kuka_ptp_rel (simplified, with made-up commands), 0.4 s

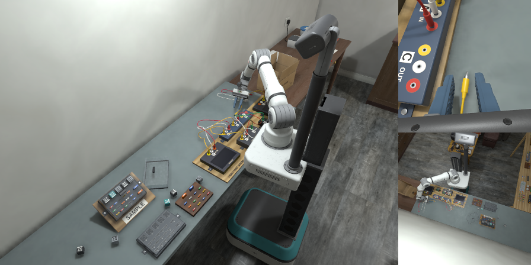R joints 51 67 77 24 77 20, 449 -332 58, -6 71 -70, 100 9 0, 27. Torso joints 599. Base. Camera -178 1125 1279, 40 -61 -68, -85 -52 -4

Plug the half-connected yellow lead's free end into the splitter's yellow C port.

PTP_REL {A1 1.79, A2 -1.95, A3 5.55, A4 5.59, A5 -5.17, A6 2.37}
